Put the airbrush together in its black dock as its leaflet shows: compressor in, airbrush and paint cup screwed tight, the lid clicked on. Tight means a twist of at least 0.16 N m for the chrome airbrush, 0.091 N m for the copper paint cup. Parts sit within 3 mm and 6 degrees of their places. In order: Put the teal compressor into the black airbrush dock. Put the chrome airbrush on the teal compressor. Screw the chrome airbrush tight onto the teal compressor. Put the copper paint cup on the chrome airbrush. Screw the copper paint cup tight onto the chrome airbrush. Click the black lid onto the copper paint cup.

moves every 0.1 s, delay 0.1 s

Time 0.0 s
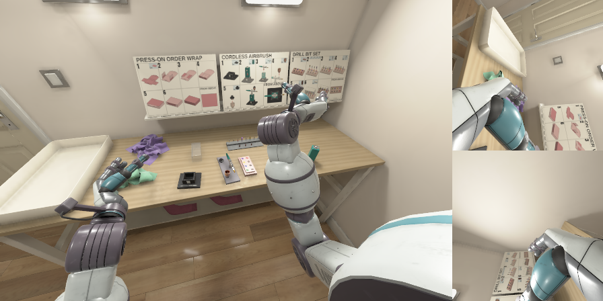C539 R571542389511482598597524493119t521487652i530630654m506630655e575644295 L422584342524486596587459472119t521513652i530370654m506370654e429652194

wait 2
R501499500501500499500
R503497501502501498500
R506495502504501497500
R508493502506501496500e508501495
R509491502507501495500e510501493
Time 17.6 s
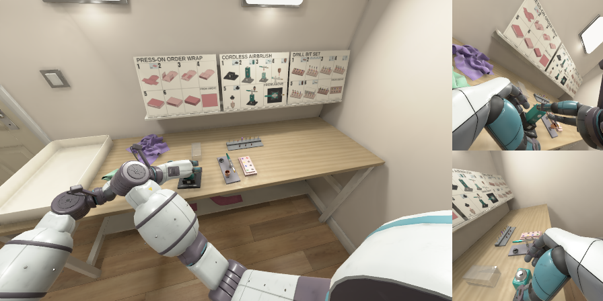C539 R459617370490573567599498517052t522521653i530594655m506595655e515646277 L427623352596526506506500400070t521487653i530397654m506396654e378620211

R524495512493463494500e567511526 L512505514
R524498512493462493500e565508519 L513506514
R523497512495462493500e564504517 L513505515
R524498512496462492500e566500518 L513507516500500500500
R526498514497462492500e567495521 L514507516
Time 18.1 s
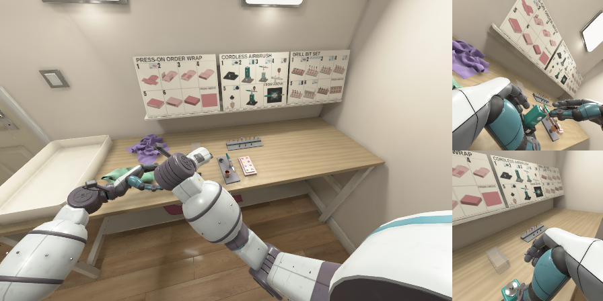C539 R469615374463583543567492573052t522522653i530594655m506595655e548649288 L433626360596526505505500400070t521487653i530397654m506396654e382622218

R527498515498462492500e570490522 L512506514
R526499514499462492500e571485523 L510505511
R525498514501462492500e571479523 L507503509500500500500
R526498514502462492500e570473522 L506503507
R526498515503462493500 L504502505
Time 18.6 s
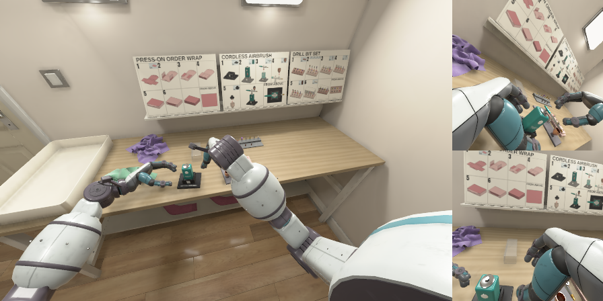C539 R481614380459590514505487599052t522522653i530594655m506595655e582640300 L439628366597526504505500400070t521487653i530397654m506396654e385623224

R526499515503463494500 L502501502
R526499514504463494500
R525498513506462495500
R525498513507462497500
R524499514507463498500e531468515
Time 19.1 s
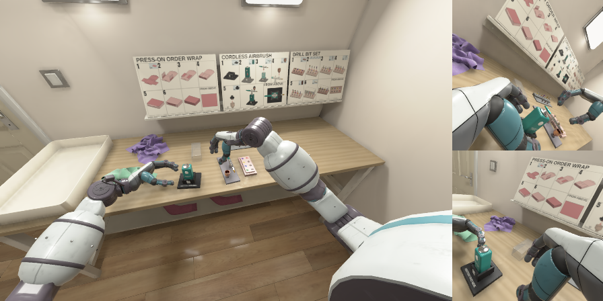C539 R494614386469595497440483578052t522522653i530594655m506595655e610620310 L439629366596526505505500400070t521487653i530397654m506396654e385623224

R524499514507463499500e519473515
R523499513508463499500e509478516
R523498513508463500500e502482518
R521499512508463501500
R520500511508463502500
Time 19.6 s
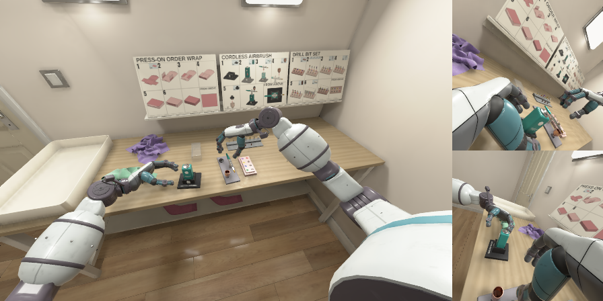C539 R506613392476597494405477521052t522522653i530594655m506595655e615609319 L439629366597526505505500400070t521487653i530397654m506396654e385623224

R518502510508465503500
R512509507505474502500
R504514503502484501500
R500512500500492500500 L500500500
R500505501500497500500
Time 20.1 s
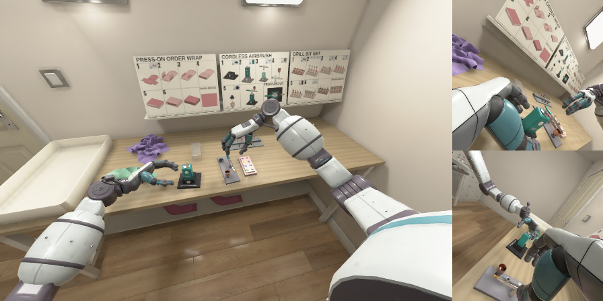C539 R512617395475596492407474474052t522522653i530594655m506595655e609607325 L439628366596526505505500400070t521487653i530397654m506396654e385623224

R501502501
hold
hold
hold
R497512500t500504500i500496500m500496500 L507503509t500496500i500504500m500503500
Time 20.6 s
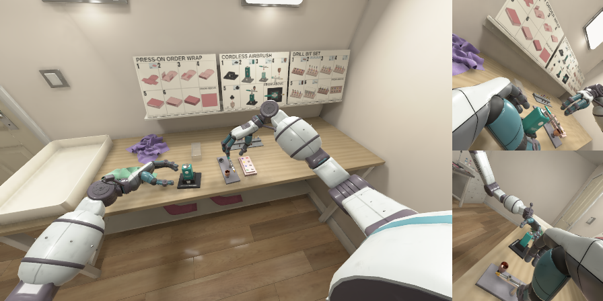C539 R512618395475597492408474472052t522522653i530594655m506595655e609607325 L439628366597526505505500400070t521487653i530397654m506396654e385623224

R495524500t500505500i500494500m500494500 L515506517t500495500i500505500m500505500
R494532500500501500500t500505500 L522508519t500495500i500505500m500505500
R494529500t500504500i500494500m500494500 L523507514t500496500i500505500m500505500
R494523499t500504500 L520505507t500496500i500505500m500505500
R496516498t500504500 L515504502t500501500i501500500m500501500
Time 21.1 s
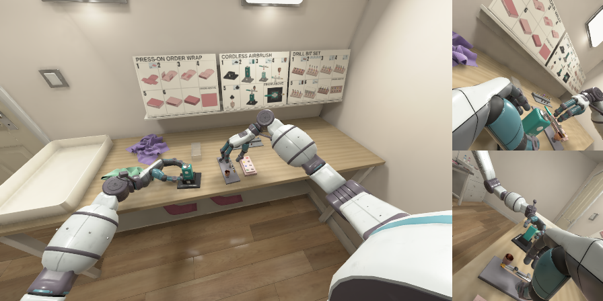C540 R509631395475596492407474473038t522528653i530586655m506586655e606612322 L449632373597526504504500400056t522481653i530404655m506404655e391625231

R497511498t500505499i500496499m500498499 L512503501t500494499i500504499m500502499e502500501
R497509499t499500500i499500500m500500499 L510503502t499500500i500501500m500501500
R498506500t499500500i500501500 L506502501t500498500
Rm500501500 Lt500491499i500506500m500504500
Ri500501500 Lt500499500i500500501m500501500
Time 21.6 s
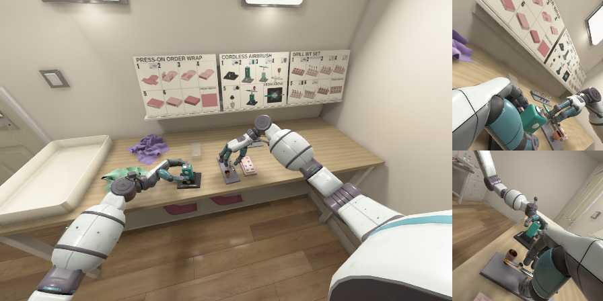C539 R508636394475597492407474473034t521530653i530585655m506585654e606614321 L453633374597526505505500400049t522477653i530407654m506406654e392625232

Li500498500
Rt500502500i500498500m500499500 Lt500501501i500501500m500501500
Rt500505500i500495500m500496500 Lt500496500i500506499m500505500
Li500505500
Rt500504500i500495500m500496500 Lt500495500i500505500m500505500
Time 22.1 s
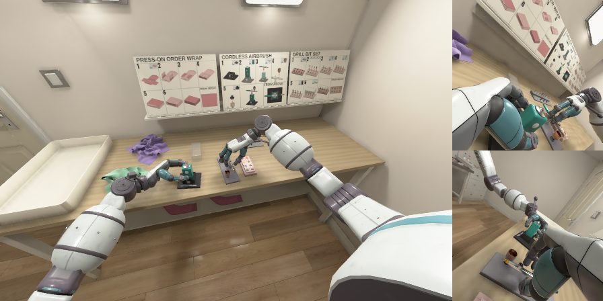C539 R508635394475597492407474473026t521535653i530581655m506582654e606614321 L453633374597526505505500400041t521473653i530412654m506411654e392625232

Rt500504500i500495500m500496500 Lt500496500i500504500m500505500
Rt500504500i500495500m500496500 Li500505500m500505500
Rt500504500i500495500m500496500 Lt500496500i500499500m499500500
Rt500504500i500495500m500496500 L500500500t500496500m500499500
Rt500504500i500495500m500496500 Lt499500500i500501500m500501500
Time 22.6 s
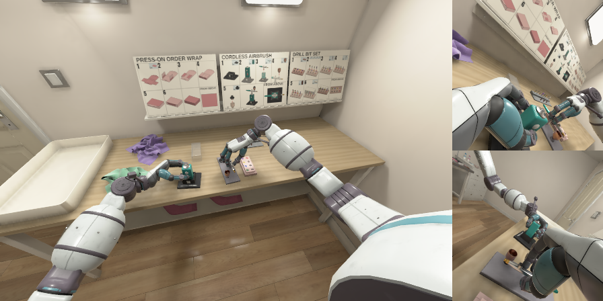C539 R508635394475597492407474473015t522540653i530574655m506576654e606614321 L453633374597526505505500400035t522468653i530413655m506413655e392625232

Rt500504500i500494500m500496500 Lt500497499i500506499m500504499
Rt500499500i500496500m500496500 Lt501491498i500510498m500506498
Rt500499500i500500499m500496501 Lt501487497i500510498m500506498
Rt500501499i500498499m500501500 Li500508498
Rt501508498i500495498m500501499 Lt501487497i500509498m500506499
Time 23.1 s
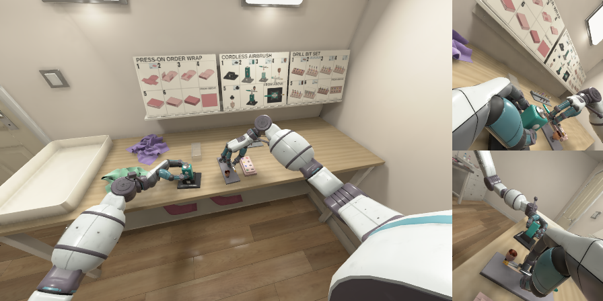C539 R508635394475597492407474473011t521540653i530571655m506572655e606614321 L453633374597526505505500400031t522468653i530416654m506415654e392625232

Rt501513497i500491498m500499499
Rt502516496i499489497m500496498
Rt502514496m500495498
R500499500
R500495500
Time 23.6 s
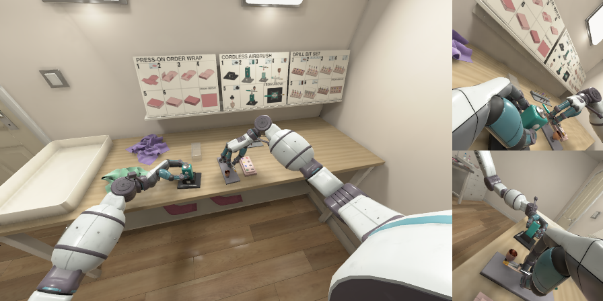C539 R508635394475597492407474473008t521543653i529569655m506572654e606614321 L453633374596526505505500400031t522468653i530416654m506416655e392625232

R499490500500499500500
R497483499500497500500
R492478497500493500500
R484472495500486500500
R475468492500480500500
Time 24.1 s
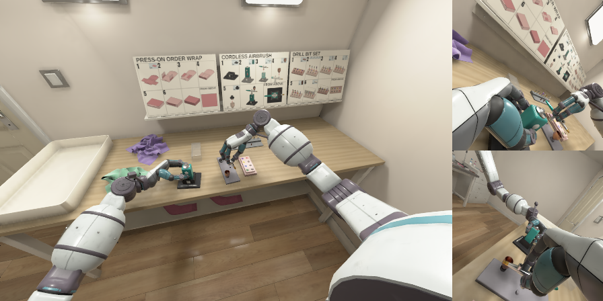C539 R503625393476596489412474460008t521543653i529569655m506572654e601611326 L453633374596526505505500400031t521468653i530416654m506416655e392625232

R466464488500473499500
R458464485500469499500
R452467483500466500500
R449472482500465500500e434475534
R451479482500467499500e444465532
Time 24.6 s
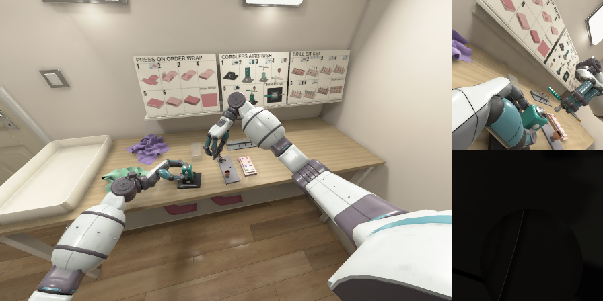C539 R484610385484596479443474422008t521543653i529569655m506572654e573601344 L453633374597526505505500400031t522468653i530416654m506416655e392625232

R455484484500470499500e455457530
R460487485500471500500e463449528
R464491486500473500500e467444526
R467492487500474500500e467439523
R473499490500479500500e470448517
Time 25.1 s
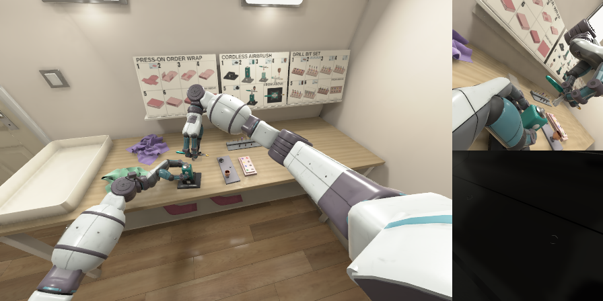C539 R463604377497597474490474404008t521543653i529569655m506572654e553575358 L453633374597526505505500400031t522468653i530416654m505416655e392625232

R482506494500485500500e477466509
R491510496500491500500e485483504
R496506499e494490502
R498502500501499500500e498493501
Re500498500
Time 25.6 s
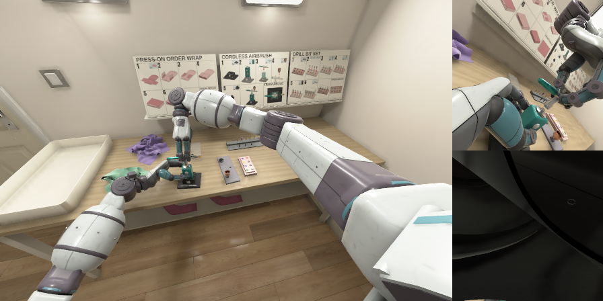C539 R458607375501597474505474404008t521543653i529569655m506572654e546564360 L453633374596526505505500400031t522468653i530416654m505416655e392625232

hold
hold
hold
R500500499498502499500e501497501
R499500499497504498500e501495501
R499501499497505498500e501494501
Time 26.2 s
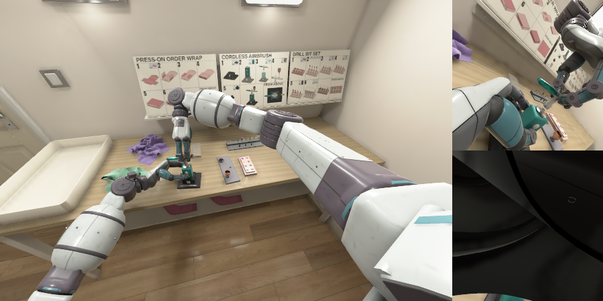C539 R458607375502596472502472404008t521543653i529569655m506572654e546563361 L453633374596526505505500400031t522467653i530416654m505416655e392625232

R499500500497505499500
R500500500498503499500
hold
hold
R499500500
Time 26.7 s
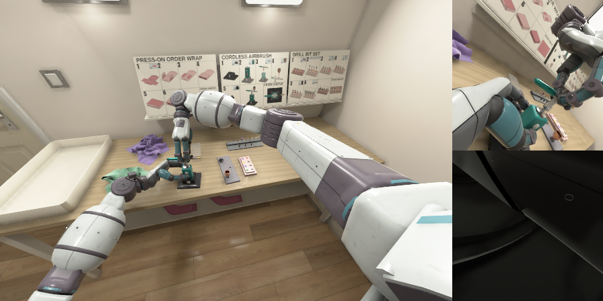C539 R458607375503595469497470405008t521543653i529569655m506572654e546563361 L453633374596526505505500400031t522468653i530416654m505416655e392625232

R499501500500501500500
R499502500
R500503500e501498501
R500503500
R500502500
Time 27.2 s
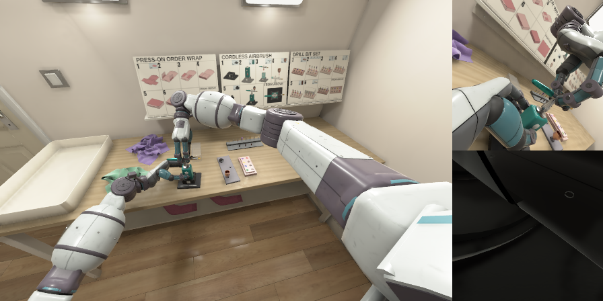C539 R457608375502595469496470405008t521543653i529569655m506572654e546562361 L453633374596526505505500400031t522468653i530416654m505416655e392625232

R500502499
R500503499
hold
R500501500500502500500
R500501499500514500500
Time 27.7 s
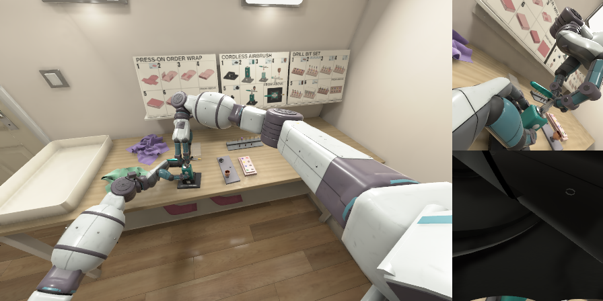C539 R457609374502595469495470405007t521543653i529569655m506572654e546563361 L453633374596526505505500400031t522468653i530416654m505416655e392625232

R501501498500527500500
R503501497500534500500e558507497
R503501497500536501500
R501501497500535501500
R501501497499532501500e554503491
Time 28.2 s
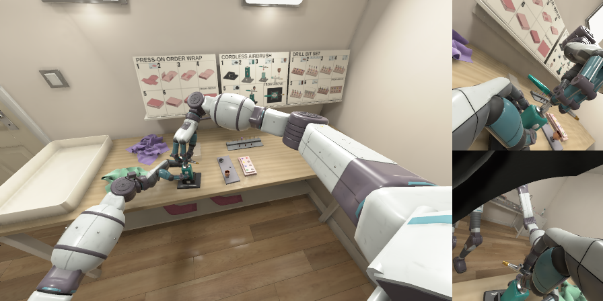C539 R457609373487596474446471421007t521543653i529569655m506572654e571566359 L453633374596526505505500400031t522467653i530416654m505416655e392625232

R500501498499522502500
R501501499500511502500
R500501499
hold
hold
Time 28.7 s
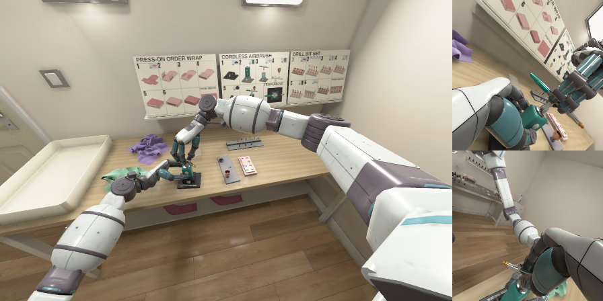C539 R457609373481595477432470433007t521543653i529569655m506572654e582566357 L453633374596526505505500400031t522467653i530416654m505416655e392625232

hold
Rt500507498i500494498m500498499
Rt500499500i500499500m500499500 Lt500488497i499509498m501506497
Ri500501500m500501500
hold
R500501500t501500500i500501500m500502500
Rt500499500i500501500
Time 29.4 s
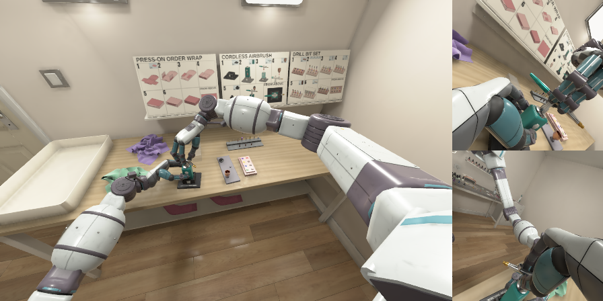C539 R457609373480595477432470433011t521541653i529571655m506574654e582566357 L453633374597526505505500400031t521467653i530416654m506416654e392625232

Rt500495500i500505500m500505500
Rt500492500i500512499m500508500
Rt500492500i500512499m500508500
Rt501496500
Ri500503500
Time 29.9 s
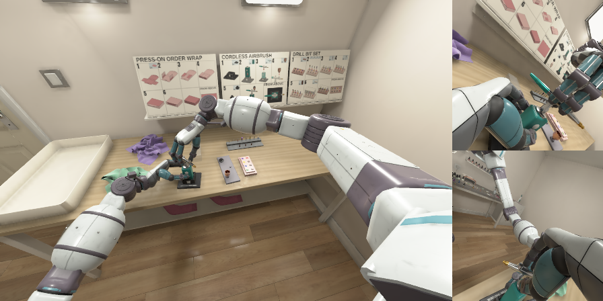C539 R457609373480595477432470434030t521533653i529583654m506583654e582566357 L453633374597526505505500400031t521468653i530416654m506416654e392625232

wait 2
Ri500499500
R500498501
R501494502
R502489502
R502486502
R501484501
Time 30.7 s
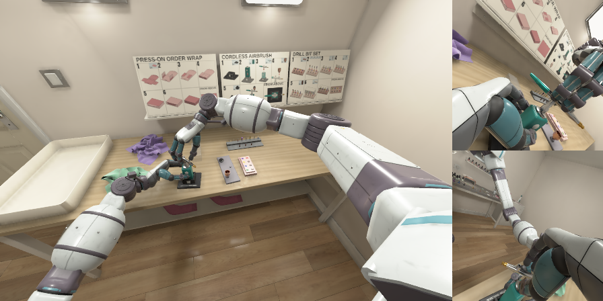C539 R457606373480595477432470434030t522533653i529583654m506584654e582565357 L453633374597526505505500400031t521468653i530416654m506416654e392625232

R501481501
R501483501e501490502
hold
hold
hold
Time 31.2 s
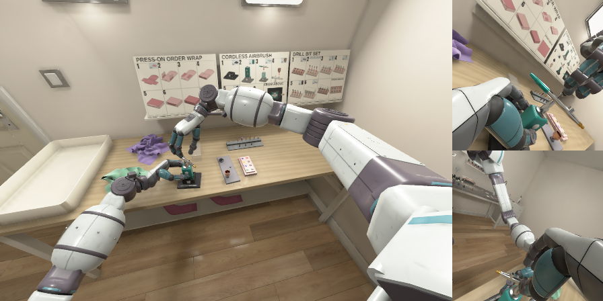C539 R458599374480595477432470433030t522533653i529583654m506584654e582561358 L453633374597526505505500400031t521468653i530416654m506416654e392625232

hold
R494500496500515496500t500503500i500497500m500497500
R489500491502529492500t500505500i500495500m500496500
R487499489503535490500m500496500e528480495
R487498489503535491500t500504500i500495500m500496500e522475497
